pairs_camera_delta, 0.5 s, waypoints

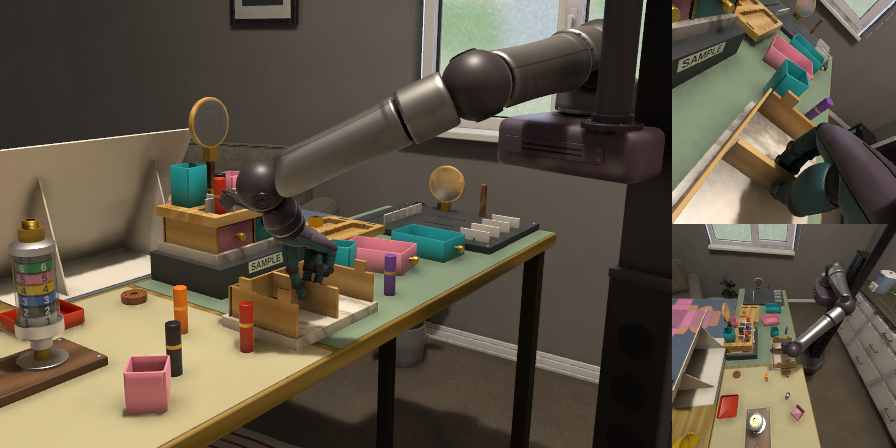R -53 114 1261, 2 97 26, 60 -22 77, 1, tips 15 38 124, 24 54 125, 6 54 126, -10 43 56, -22 41 51. Base. Camera 452, 1 -97 -24

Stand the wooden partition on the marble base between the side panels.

position x=+0 y=-32 z=-8 grip=+10 thumb thumb_x=+0 thumb_y=-6 thumb_z=+0 index index_x=+0 index_y=+6 index_z=+0 middle middle_x=+0 middle_y=+6 middle_z=+0 ring ring_x=+0 ring_y=+0 ring_z=+0 little little_x=+1 little_y=-1 little_z=+1 | base forward=+0 left=+0 turn_left=+0.0
